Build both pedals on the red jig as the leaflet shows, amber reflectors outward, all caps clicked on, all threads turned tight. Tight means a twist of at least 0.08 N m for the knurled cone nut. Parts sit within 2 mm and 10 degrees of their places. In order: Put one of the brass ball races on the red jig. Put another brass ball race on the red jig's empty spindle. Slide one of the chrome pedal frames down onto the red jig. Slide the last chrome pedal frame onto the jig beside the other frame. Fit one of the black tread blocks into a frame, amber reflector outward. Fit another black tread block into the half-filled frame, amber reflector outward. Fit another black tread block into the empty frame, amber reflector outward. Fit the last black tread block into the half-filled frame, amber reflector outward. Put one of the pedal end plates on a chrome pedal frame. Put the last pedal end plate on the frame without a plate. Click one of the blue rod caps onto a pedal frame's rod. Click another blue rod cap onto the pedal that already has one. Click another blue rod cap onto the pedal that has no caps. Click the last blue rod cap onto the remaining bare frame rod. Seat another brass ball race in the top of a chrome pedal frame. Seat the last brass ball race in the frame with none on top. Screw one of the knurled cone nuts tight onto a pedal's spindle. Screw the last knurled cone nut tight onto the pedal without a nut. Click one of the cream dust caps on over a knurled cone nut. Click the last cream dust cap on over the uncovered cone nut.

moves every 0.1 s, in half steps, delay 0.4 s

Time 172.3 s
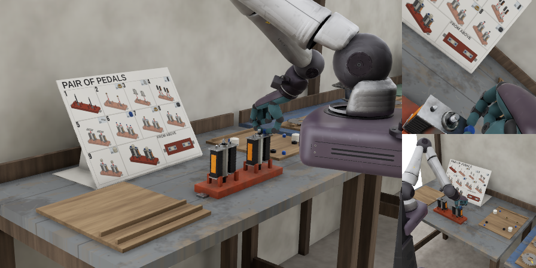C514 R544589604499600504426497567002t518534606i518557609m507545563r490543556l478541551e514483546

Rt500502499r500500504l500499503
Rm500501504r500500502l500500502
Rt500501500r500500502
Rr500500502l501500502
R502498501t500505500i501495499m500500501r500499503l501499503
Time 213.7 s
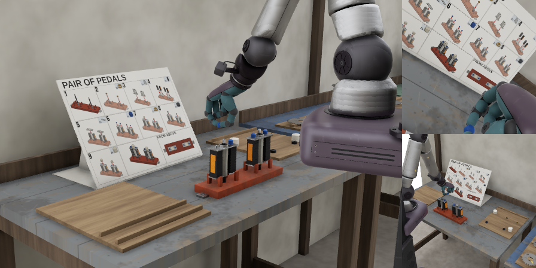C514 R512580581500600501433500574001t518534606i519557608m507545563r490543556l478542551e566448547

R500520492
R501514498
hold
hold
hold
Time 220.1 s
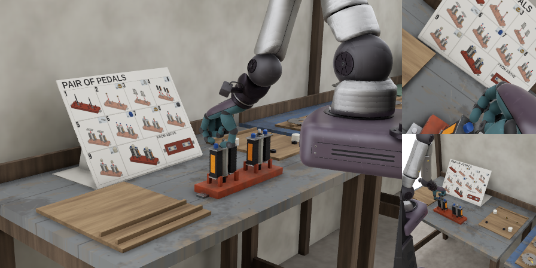C514 R511588565497600502426496567011t517528607i518563605m507544572r490541565l479539559e559453554

R539504628
R539512628e562532581
R539518628500500500500
R539522628
R539526628498500499500
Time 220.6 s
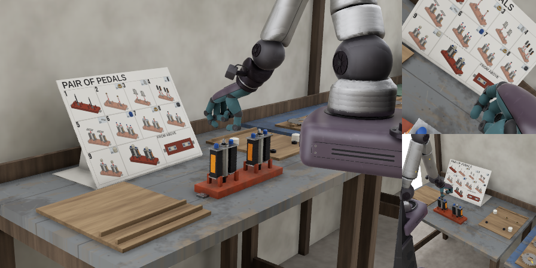C514 R514581578497600502426496567017t517525607i517570608m506544574r491540566l479539559e571449551

R538528626
R538530626
R538530626
R538532626
R538532624501502498500
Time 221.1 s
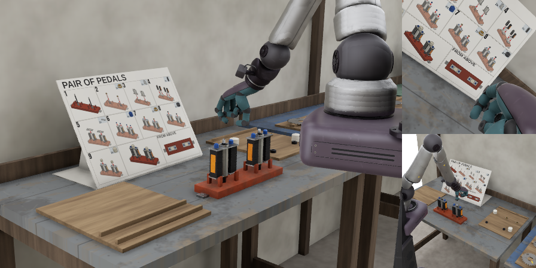C514 R523584608498600501426497567017t517525606i517570608m506544574r491540566l479539559e584457568

R538534624
R536534623
R536534623
R536534623
R537534622
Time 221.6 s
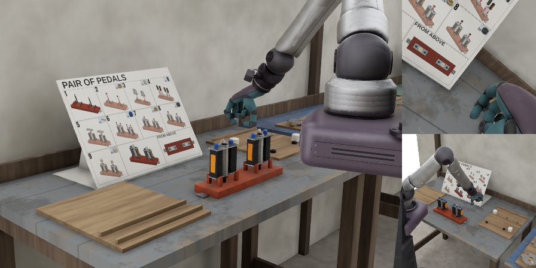C514 R530591635498600500426498567017t517525606i517570608m506544574r491540566l479539559e595471582

R537536622501500498500
R535538621
R534538618
R530536603
R527532585
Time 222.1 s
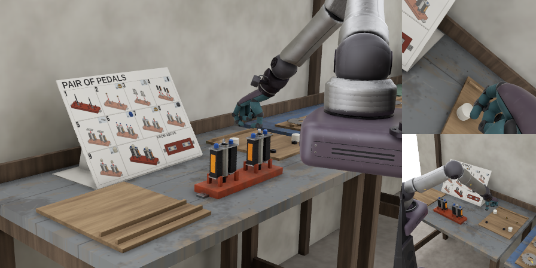C514 R538598662499600500426499567017t517525606i517570608m506544574r491540566l479539559e602489593

R519526562
R513518541
R508512523
R507508512
R503506505
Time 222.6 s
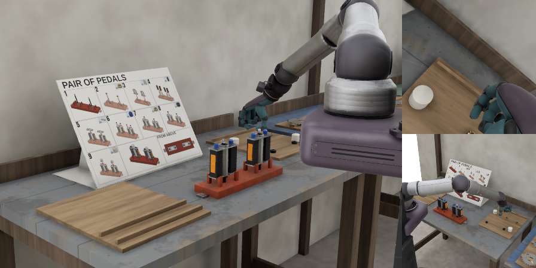C514 R544607685500600500426500567017t517525606i517570608m506544574r491540566l479539559e602509602

hold
hold
hold
hold
hold
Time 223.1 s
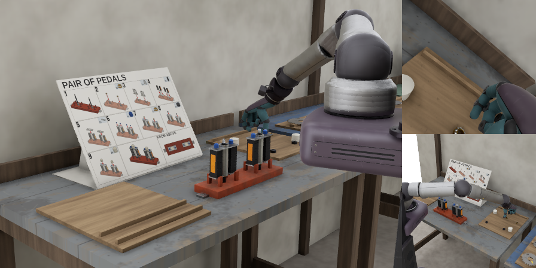C514 R546610691500600500426500567017t517525606i517570608m506544574r491540566l479539559e600517604

R501498496
R499496496
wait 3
R501510496
R499524496
R499532496
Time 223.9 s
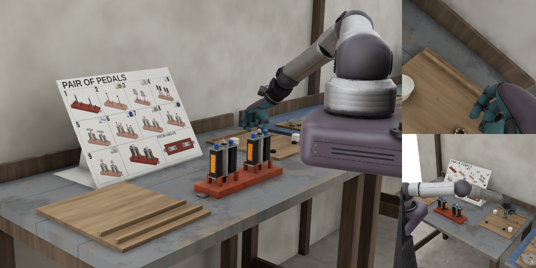C514 R546610691500600500426500567017t517525606i517570608m506544574r491540566l479539559e600516604

R499530498
R501522498
R501514498
R501508498
hold
hold
